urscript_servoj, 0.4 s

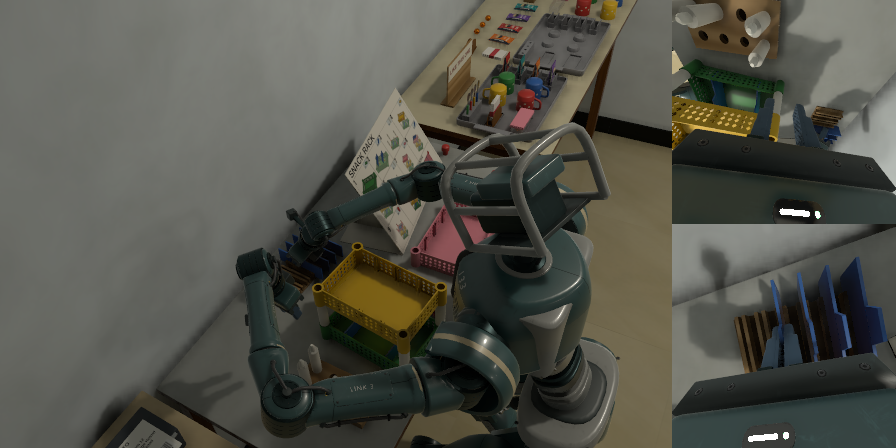R joints 79 14 -90 66 -125 68 64, 647 -64 44, 49 -3 -87, -7 -100 0, 4. L joints 102 46 -93 94 -69 86 -48, 478 177 198, -5 -26 -96, 99 -11 -2, 28. Torso joints 264. Base. Camera -150 789 1291, 43 -57 -70, -85 -52 -10
servoj([1.3855, 0.2404, -1.5763, 1.1580, -2.1732, 1.1925, 1.1143]) # right
rq_move(246) # right
servoj([1.7848, 0.8110, -1.6178, 1.6444, -1.2036, 1.5002, -0.8365]) # left
rq_move(191) # left
set_torso([0.264])
set_base([0.000, 0.000, 0.0000])

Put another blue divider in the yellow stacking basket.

servoj([1.4085, 0.2472, -1.5648, 1.1756, -2.1579, 1.2186, 1.1096]) # right
rq_move(255) # right
servoj([1.7851, 0.8116, -1.6176, 1.6456, -1.2037, 1.5001, -0.8360]) # left
